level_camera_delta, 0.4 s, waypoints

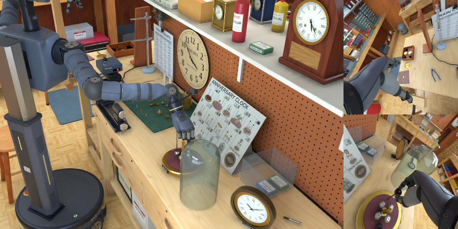R 79 941 1263, 13 99 3, 41 -2 -91, 9, tips 15 31 124, 15 64 126, 7 45 63, -10 43 56, -22 41 51. L -583 655 2197, 0 100 0, -48 0 -88, 96, tips 15 12 123, 21 -106 124, 4 -106 125, -13 -107 122, -28 -104 102. Base. Camera 1111, 0 54 84, 100 0 0

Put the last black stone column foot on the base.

R499522499511499476491t501514496i502486496m500500500r500500500l501499501 L501500499500500500500 B500500500
